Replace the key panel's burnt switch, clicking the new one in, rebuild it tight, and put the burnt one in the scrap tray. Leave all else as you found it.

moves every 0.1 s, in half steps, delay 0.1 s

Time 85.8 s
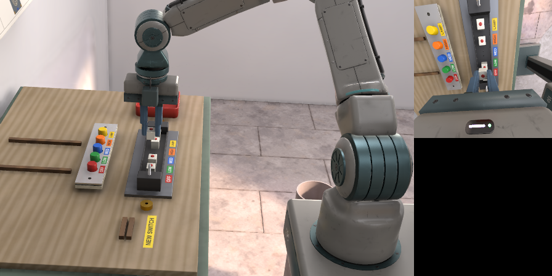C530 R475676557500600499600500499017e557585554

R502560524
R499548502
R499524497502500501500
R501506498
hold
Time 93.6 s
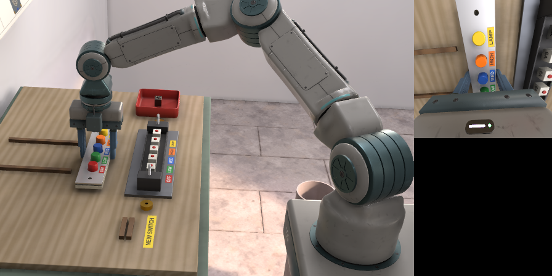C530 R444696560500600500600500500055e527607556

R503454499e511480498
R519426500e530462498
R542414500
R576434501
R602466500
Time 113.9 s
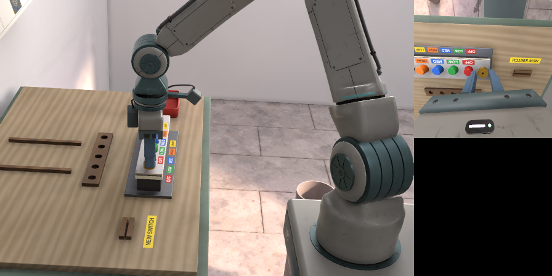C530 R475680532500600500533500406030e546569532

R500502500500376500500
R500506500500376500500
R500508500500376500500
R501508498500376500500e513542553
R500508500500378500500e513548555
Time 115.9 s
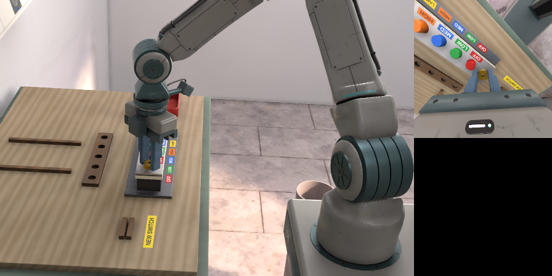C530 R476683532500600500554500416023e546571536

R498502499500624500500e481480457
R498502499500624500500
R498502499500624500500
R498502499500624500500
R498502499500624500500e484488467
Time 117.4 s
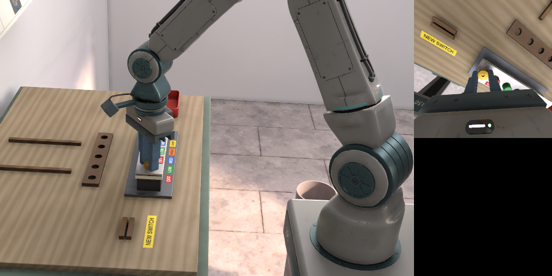C530 R475683532500600500449500586023e534563509

hold
hold
R502502501500452500510e507502515
R502500501500402500507
R502498501500376500500
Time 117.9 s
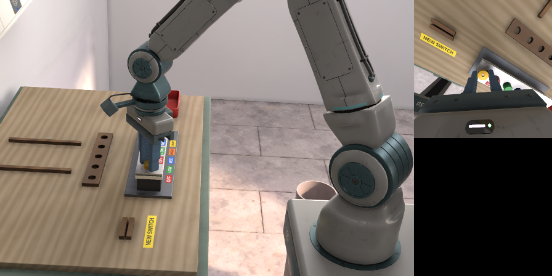C530 R475683532500600499426501567030e535563511

R500492500500374500500e517502529
R498490499500376500500e521502531
R499490502500376500500e521504531
R500492500500376500500e519504530
R500492500500376500500e519506530
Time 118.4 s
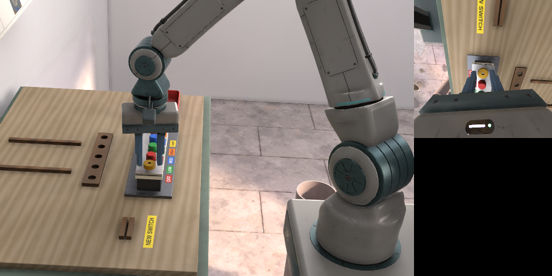C530 R475681532500600500407500464030e540564519

R500496500500376500500e519508532
R500498500500376500500
R500498500500376500500
R500500500500376500500e517516542
R500500500500376500500
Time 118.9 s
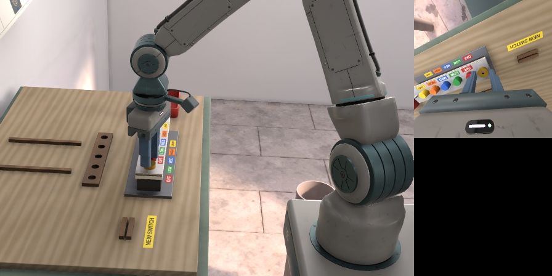C530 R475680532500600500490500401030e544567527

R500500500500378500500
R501500498500378500500e515524548
R501502498500376500500
R499506502500376500500
R500508500500376500500
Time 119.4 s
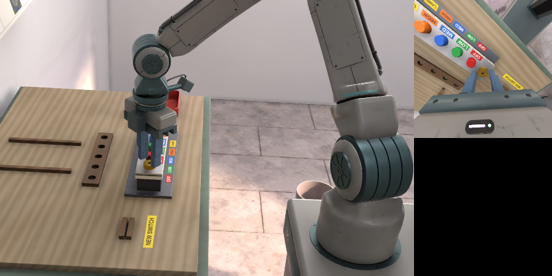C530 R475680532500600500584500445030e549573539

R500508500500376500500e513544553
R500508500500376500500e514548556
R500510500500376500500e511550553
R498508499500376500500e509546548
R500506500500376500500e509548546
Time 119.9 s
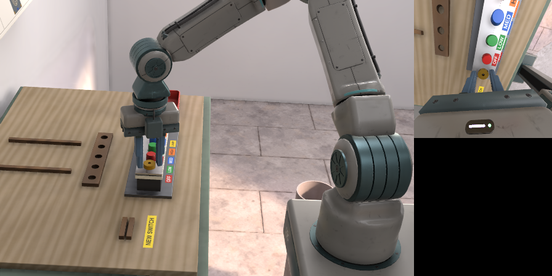C530 R475682532500600500587500550030e552585552

R500502500500392500470
R502502501500474500500
R501500498500564500500
R501500498500614500500e490458463
R501500498500624500500
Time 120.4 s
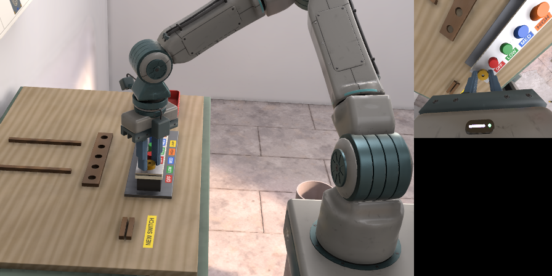C530 R475683532500600500586500552024e552585553

R501500498500626500500
R501500498500626500500e485460452
R501500498500624500500
R501500498500624500500
R501500498500624500500
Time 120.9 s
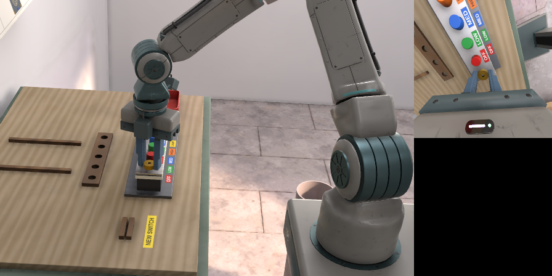C530 R475683532500600500585500447024e548574540

R498500499500624500500e482474455
R498500499498624499500
R498500499500624500500
R498500499500624500500
R498500499500624500500e483484462
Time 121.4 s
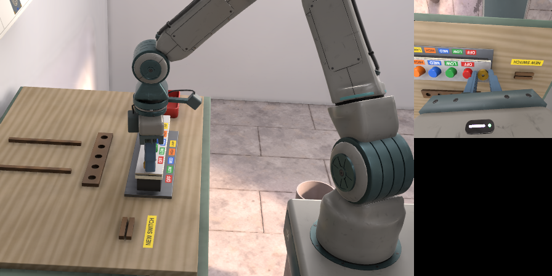C530 R476683532500600500491500400024e543568528

R498500499500624500500
R498500499500624500500
R498500499500624500500
R500500500500624500500e486492468
R499500502500624500500
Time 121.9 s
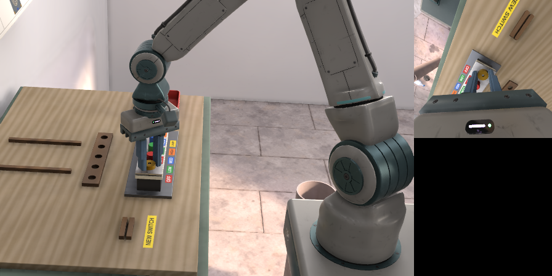C530 R475683532500600500407500463024e539565519

R499500502500624500500
R500500500500624500500
R500500500500624500500e486496472
R500500500500624500500
R500500500500616500500
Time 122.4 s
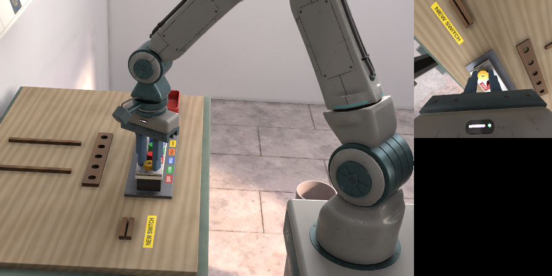C530 R475683532500600499425500566024e535563511

R500500500501576498500
hold
hold
R502500501500500500500
hold
R502500501500492500510
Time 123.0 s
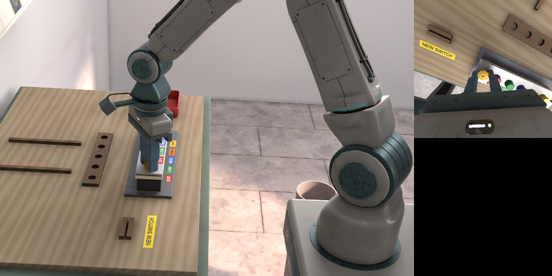C530 R475683532500600500451500587024e534563509

R502500501500452500506
R500500500500406500500e512502525
R500496500500380500500
R499492502500376500500
R500490500500376500500
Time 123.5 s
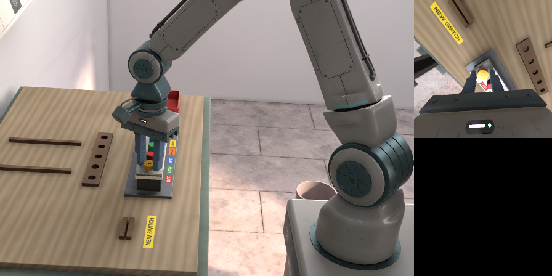C530 R475682532500600500404500529030e537563514

R500492500500376500500e520504533
R500492500500376500500e522506535
R500490500500376500500
R498492499500376500500
R500496500498376499500
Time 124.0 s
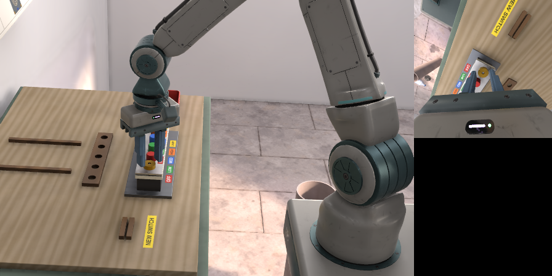C530 R475680532500600500431500428030e542564521

R500500500498376499500e515514541
R500500500500376500500
R500500500500376500500e516518544
R500502500500376500500
R500502500500378500500e518526546
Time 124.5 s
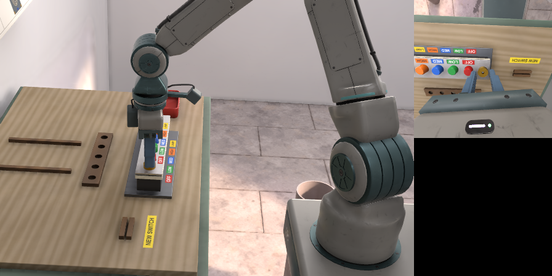C530 R475680532500600500533500406030e546569532

R500502500500378500500
R500504500500376500500
R500508500500376500500e513536553
R500510500500376500500e514540556
R500510500499376502500e513544553
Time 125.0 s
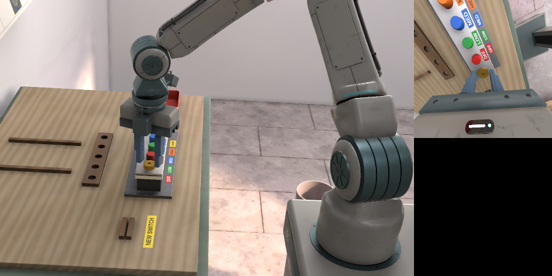C530 R475681532501600500599499486030e550577545

R500510500500376500500e512544551
R501508498500376500500e511546548
R500506500500376500500e510546544
R500502500500392500470
R500500500500474500500
